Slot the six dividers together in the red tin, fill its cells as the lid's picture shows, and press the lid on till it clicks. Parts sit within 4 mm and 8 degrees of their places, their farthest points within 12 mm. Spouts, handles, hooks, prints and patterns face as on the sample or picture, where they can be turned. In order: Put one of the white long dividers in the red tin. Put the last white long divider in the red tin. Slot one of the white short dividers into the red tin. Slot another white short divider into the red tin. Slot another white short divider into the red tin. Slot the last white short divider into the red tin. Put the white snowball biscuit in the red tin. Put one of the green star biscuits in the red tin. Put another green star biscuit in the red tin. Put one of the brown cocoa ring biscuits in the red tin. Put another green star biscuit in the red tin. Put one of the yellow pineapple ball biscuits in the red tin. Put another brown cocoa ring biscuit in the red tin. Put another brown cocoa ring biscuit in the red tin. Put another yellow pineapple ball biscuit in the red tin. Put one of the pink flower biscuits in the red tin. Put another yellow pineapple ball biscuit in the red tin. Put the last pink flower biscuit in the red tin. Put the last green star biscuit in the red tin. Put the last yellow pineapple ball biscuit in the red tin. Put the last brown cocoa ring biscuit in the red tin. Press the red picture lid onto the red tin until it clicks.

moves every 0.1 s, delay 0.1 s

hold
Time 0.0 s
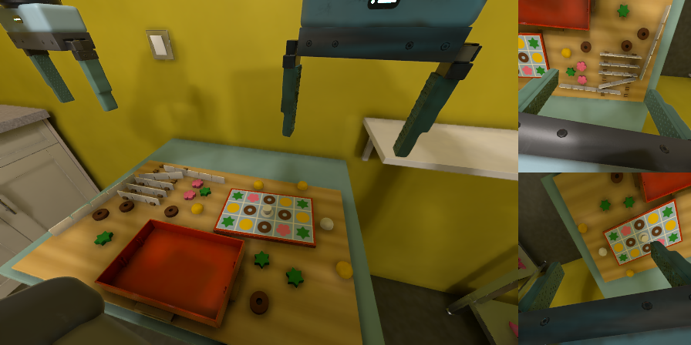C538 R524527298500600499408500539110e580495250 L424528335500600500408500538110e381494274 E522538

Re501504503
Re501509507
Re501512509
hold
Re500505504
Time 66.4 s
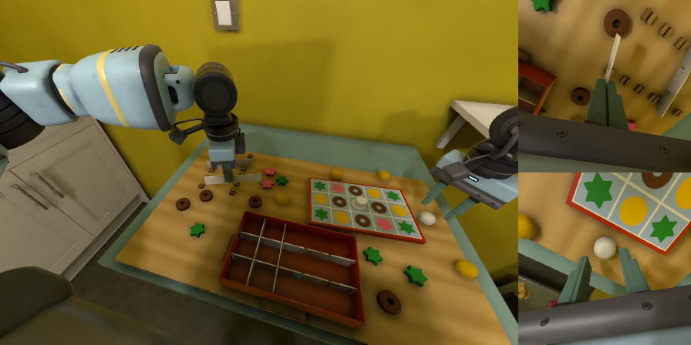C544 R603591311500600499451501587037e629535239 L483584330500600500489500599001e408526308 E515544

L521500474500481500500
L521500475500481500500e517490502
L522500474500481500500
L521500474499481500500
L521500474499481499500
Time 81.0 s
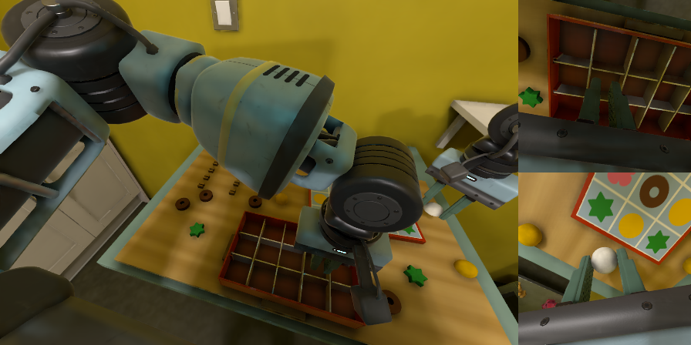C544 R596587309500600500446500584031e629534239 L526588281500600500405500532019e457514306 E515544

R451498485499488500500 L462500514499508500500
R450500486500487500500 L461501514500508501500
R450500486500487500500e487494517 L461500515500508501500
R450501485500487500500e486494518 L461500515500508500500
R450500485500487500500e484496520 L461500514500508500500
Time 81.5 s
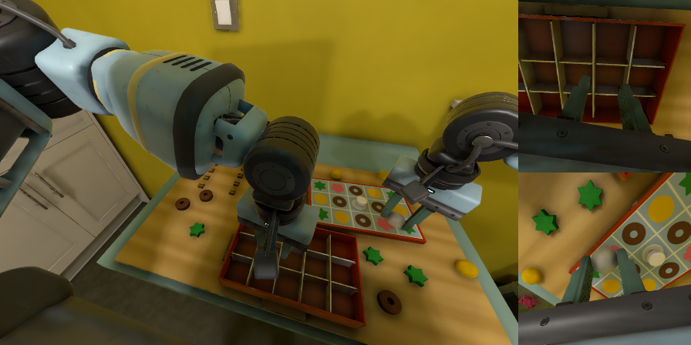C544 R572586302500600500429500570031e624532246 L507587288500600499410500544037e435514309 E515544

R450500485499487500500e481496522 L461500514500508501500
R450501486499487500500e476496525 L461500515500508501500
R450501486500487501500e473497525 L461500515500508500500
R450500485500487501500e472497524 L461500515501507500500
R451500485500487500500e468498525 L462501514501507501500
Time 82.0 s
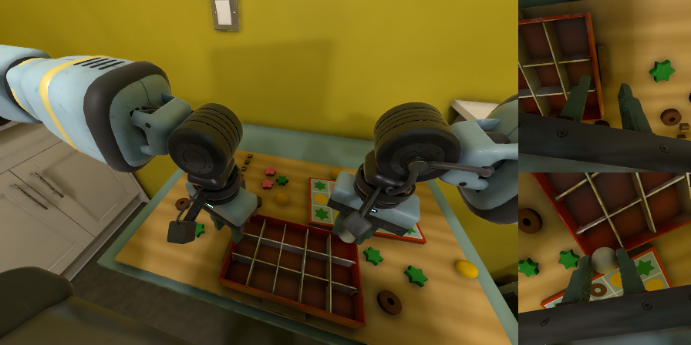C544 R541586293500600500412500548031e612529258 L483587297500600499419501559037e410517306 E515544

R452500486500487500500e465497524 L463501514500508501500
R456502488500488500500e468496520 L466502513500507500500
R466504490500491500500e474499515 L474505510500505500500
R477505493500494501500 L484507506500503501500
R489504497 L493505503500502501500
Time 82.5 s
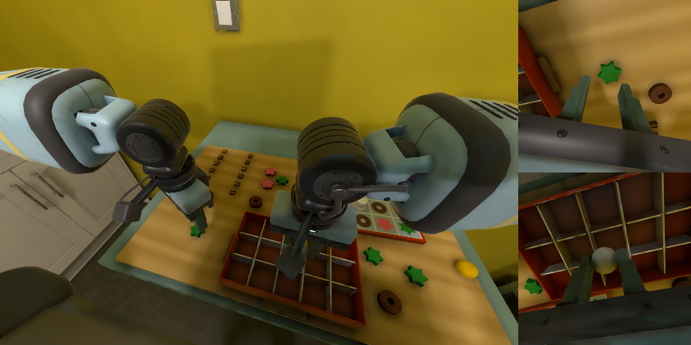C544 R518587287501600500404501529031e595528270 L466589304500600500427500568037e391522298 E515544

hold
L500500500
hold
R500501500 L500502500
R500507499499500499500 L500511499500499500500
R500513498 L500520499
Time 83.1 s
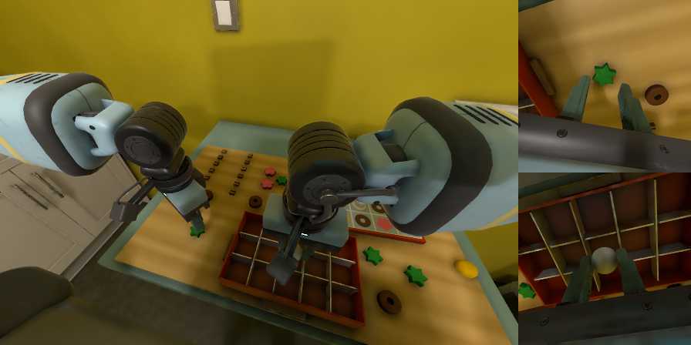C544 R516588286500600500404500527031e592529272 L465590304499600500428500569037e389524298 E515544

R500512499 L500521499
R500507500 L500516500
L500508500
hold
hold
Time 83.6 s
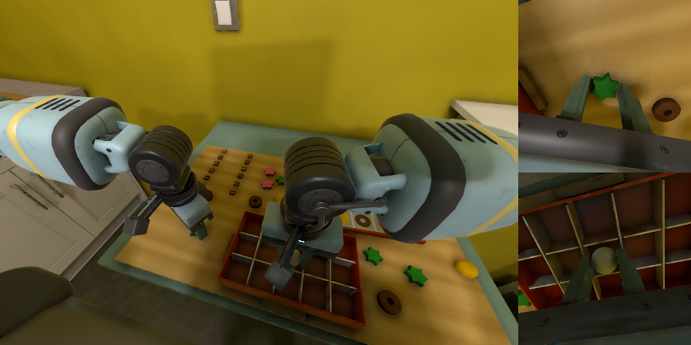C544 R516593286501600499404501527031e592531272 L465599304499600500427500568037e389528299 E515544

R500500500500500500506 L500500500500500499497
hold
L500500500500500500497
hold
R501499500 L500499500
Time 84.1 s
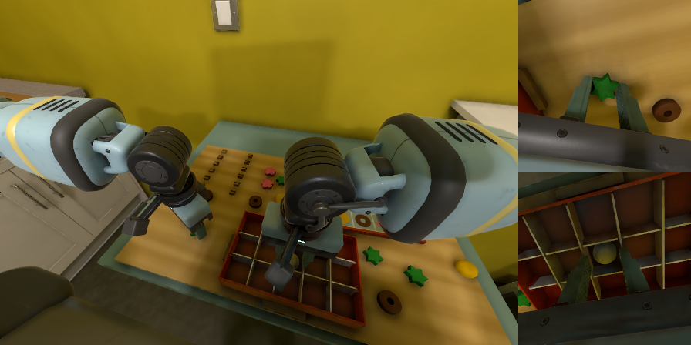C544 R516593286501600499404501527037e592531272 L465599304500600500427500568032e389528299 E515544

R503492500 L500491500e499493498
R508486501500498500500 L501482500e500488497
R522487502500496500500 L508473500500497500500
R536492503500494500500 L516470500500493500500
R543497503500493500500 L527480499500489500500
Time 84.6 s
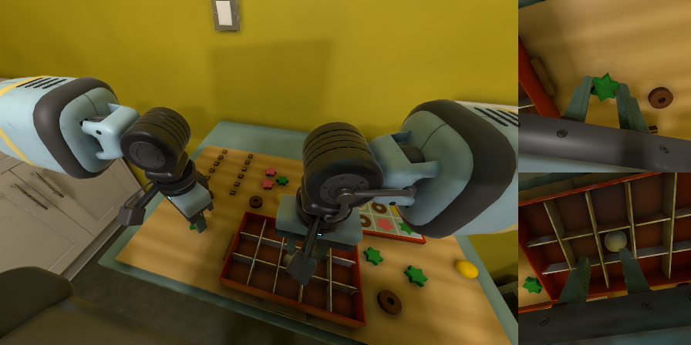C544 R521588286501600499403501524037e596529270 L466592304500600500426500567032e390524298 E515544

R545499503500492500500 L535491499500485500500
R545500504500492500500e535503473 L538498500500484500500e540487515
R545500504500492500500e532503472 L538500500500484500500
R544501503500493500500e529505472 L537500500500484500500
R540503503500493500500e524505474 L534501500500485500500
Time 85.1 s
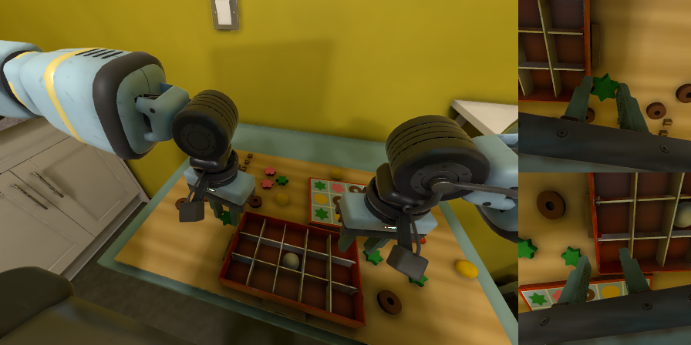C544 R548587288500600499400500508037e615532256 L486586304500600500409500542032e408516305 E515544

R530507502500495500500 L527503500500489500500
R519508502500497499500 L518503500500492499500
R509506501 L509502500
hold
R500500500500500500500
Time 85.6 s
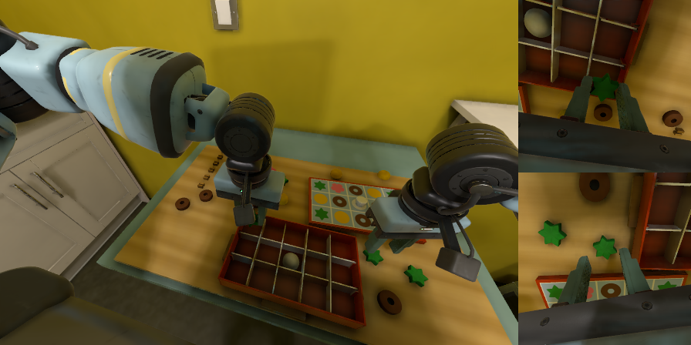C544 R560590289500600499400500502037e624534246 L497587304500600500404500527032e421515308 E515544

hold
R500501500 L500501499
R499510500 L500505499
R499519500 L500509499
R499520500 L500508499
R500516500 L500505500
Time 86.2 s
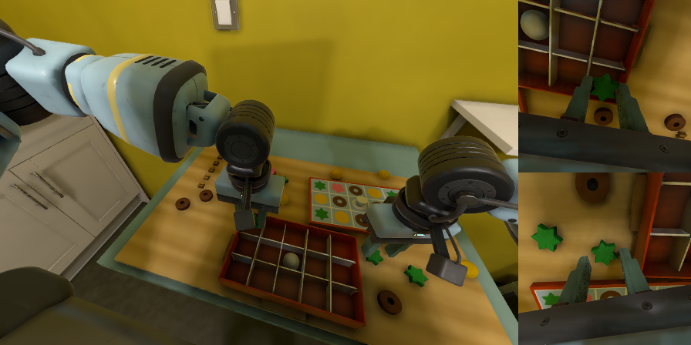C544 R560596289500600499400500502037e624536247 L497589303500600500404500527032e422516309 E515544

R500509500 L500502500
hold
hold
R500500500500500501497 L500500500499500501508
hold
L500500500500500500500
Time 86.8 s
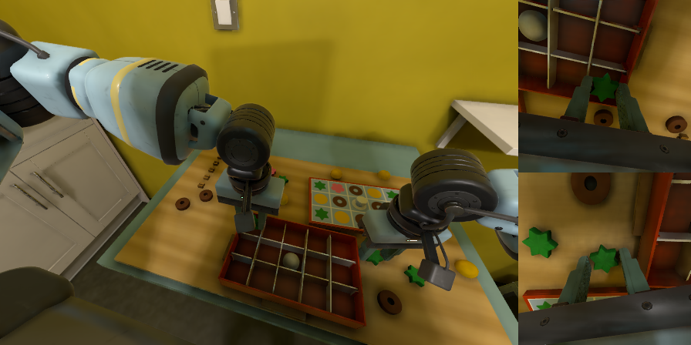C544 R560599289500600499400500502034e624539247 L497590303500600499404500527032e422517309 E515544

R500500500500500500497
hold
hold
R500498500 L500499501
R500489500 L501495504
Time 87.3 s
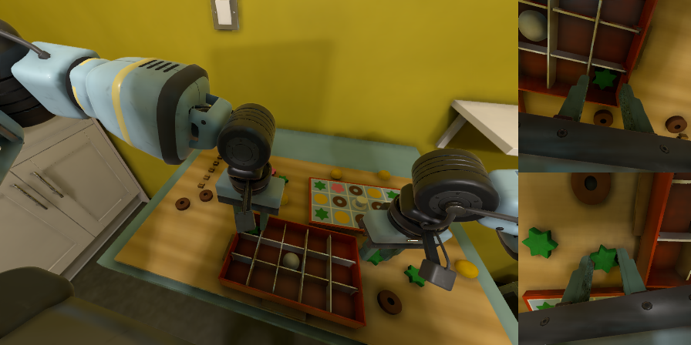C544 R560599289500600499400500502032e624539247 L497590303500600499404500527040e422517309 E515544

R498480500500501500500 L501491509
R490472501500504499500e494482506 L501492520e499498499
R481470501500508499500e488479512 L502496531
R471479503500513500500 L502500536
R466493504500515500500 L502503535
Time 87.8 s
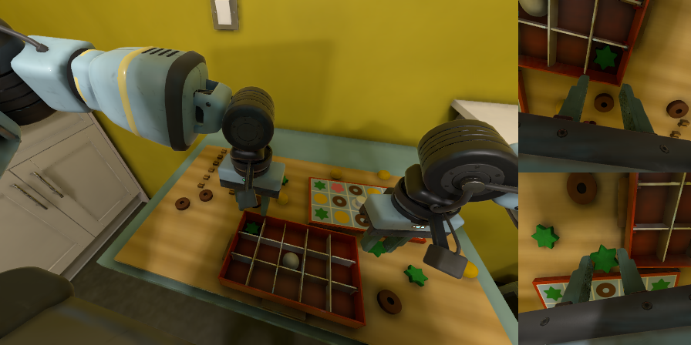C544 R556588289500600499400500508032e621532249 L497587312500600499404500527040e422516309 E515544

R471503503500512500500 L501506527
R479505502500509500500 L501507517
R490504500 L501505508
hold
R500500500500500501500
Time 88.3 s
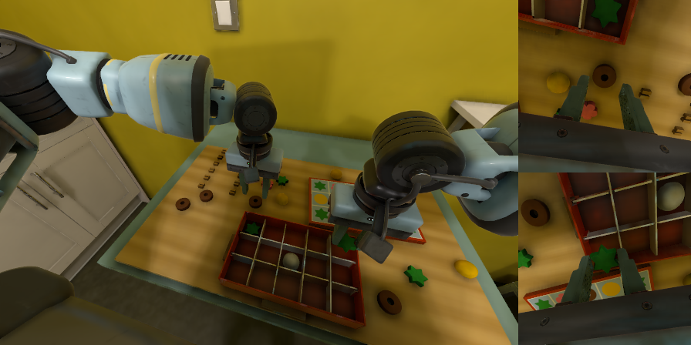C544 R543587291501600499404501527032e612531259 L498590324500600499404500527040e424521311 E515544

hold
R500501500 L500502500
R501506501 L499511499
R501510501500501500500 L499521499
R500508501 L500523499
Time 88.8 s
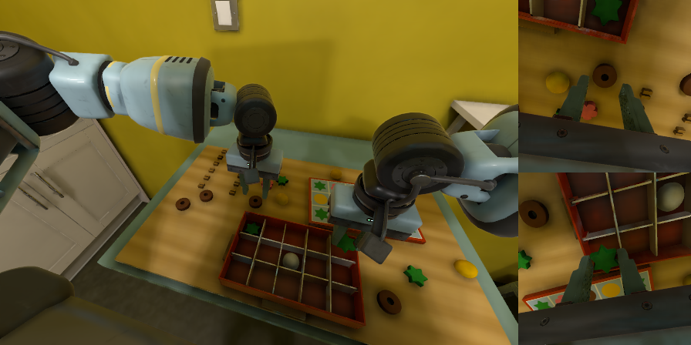C544 R543589291500600499404500527032e613532259 L498592324500600500404500527040e424522311 E515544

R500504500 L501517500501500499500
L500509500
hold
R500500500
R500500500500500500505 L500500500500500500497
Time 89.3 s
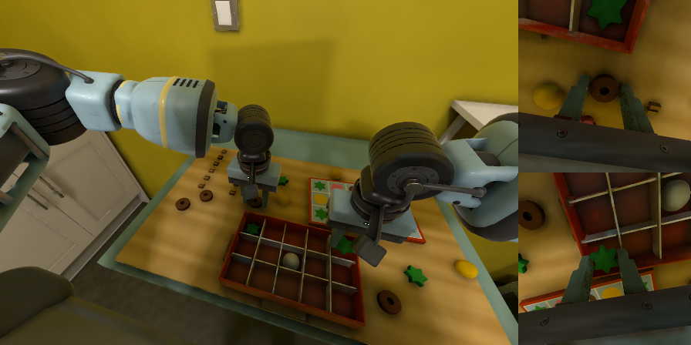C544 R543591291500600499404500528032e613533259 L498600324500600500404500527040e424526312 E515544

L500500500500500500496
R500500500
L500500500500500500497
hold
hold
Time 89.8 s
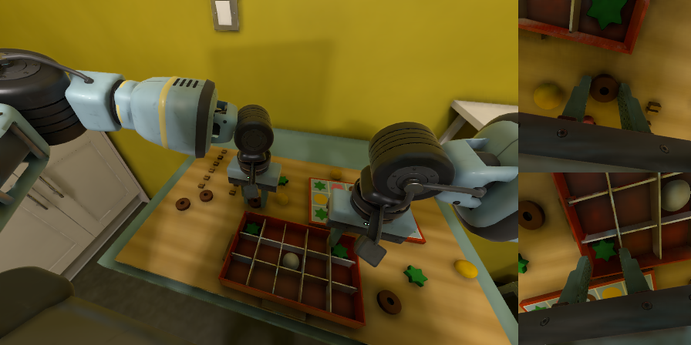C544 R543591291500600499404500528037e613533259 L498600324500600500404500527034e424526312 E515544

hold
R500496500
R500492500
R500489500
R500488500
R500492500e499492499
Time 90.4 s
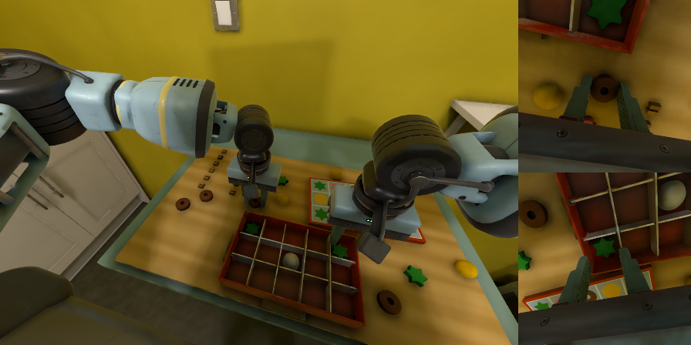C544 R543589291500600499404500528037e613532258 L498600324500600500404500527033e424526312 E515544

hold
hold
hold
R508501497500497500500 L500489500e501491498
R518501494500494500500 L501478499
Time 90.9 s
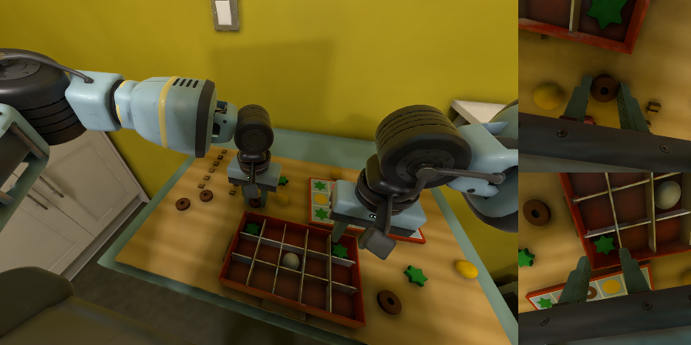C544 R543586291500600499404500528037e612530258 L498600324500600500404500527033e424526312 E515544

R528501491500491500500 L509471490
R535502488500489500500 L517472479
R540502486500488500500 L525481468
R542503486500487500500 L531492461499500501500e530487498
R541504487500488499500 L533499460
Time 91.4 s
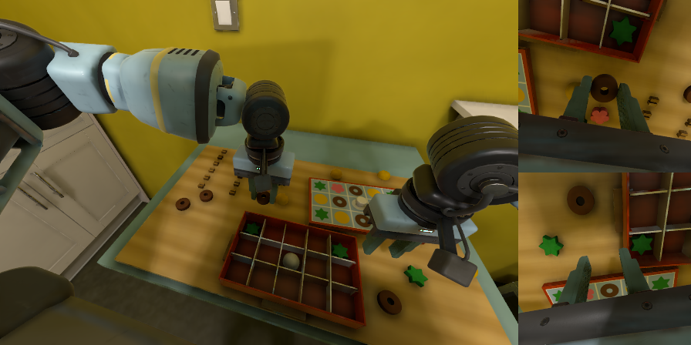C544 R559587285500600499401500511037e624533245 L505587316501600501404500527033e429518310 E515544

R537505488500489499500e520505466 L531501463
R528507491500491500500e514503473 L524503470
R518508494500494500500 L516504479
R508506497 L508503489
hold
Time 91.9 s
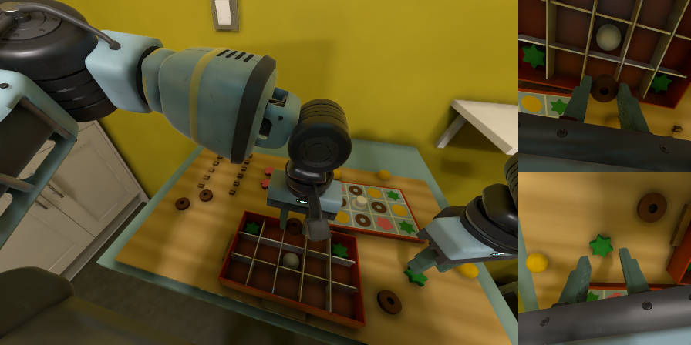C544 R576590280500600500400500492037e634536229 L519587298499600500404500527033e445515309 E515544

hold
hold
R501510500 L500507500
R501520500499499499500 L500514500500500499500
R500521500 L500512500
